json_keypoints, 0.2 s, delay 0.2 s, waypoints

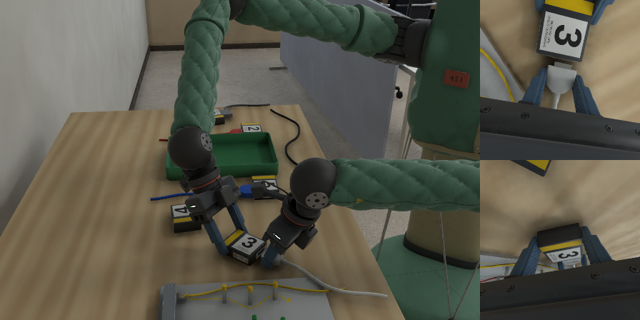R 880 -320 19, 3 48 -87, -100 7 0, 60. L 880 -223 19, -3 -37 -93, -100 9 0, 39. Camera 1557 114 643, -75 -46 -48, -52 85 0
{"right": {"points": [875.8, -378.6, 123.7, 919.6, -323.5, 18.6, 840.1, -317.5, 18.9]}, "left": {"points": [883.8, -179.2, 130.0, 850.6, -220.6, 18.5, 909.3, -226.2, 18.7]}}

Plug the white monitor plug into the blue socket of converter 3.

{"right": {"points": [875.4, -378.5, 124.2, 912.5, -323.0, 19.2, 847.0, -318.3, 19.1]}, "left": {"points": [882.5, -184.3, 130.0, 855.7, -226.6, 18.5, 901.7, -231.0, 18.6]}}
